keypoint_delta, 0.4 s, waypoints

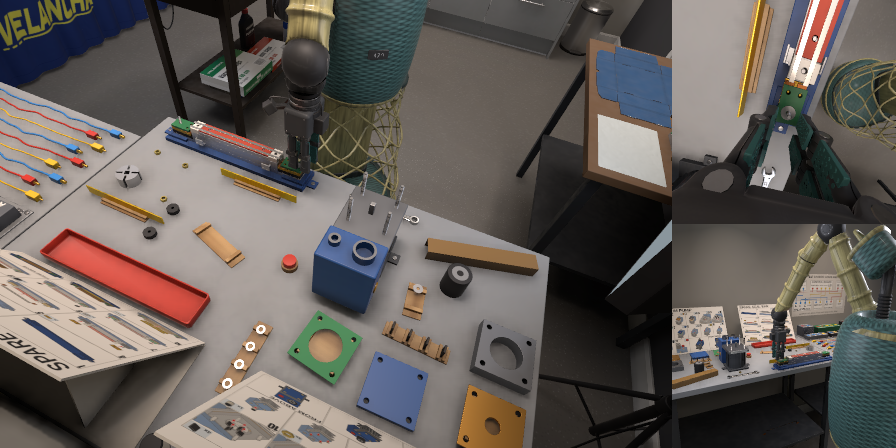R -28 591 656, -1 100 0, 40 0 92, 27. Base. Camera 668, 6 78 62, 100 -8 0

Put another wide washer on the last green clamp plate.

R558377424500501500498501501 B500500500
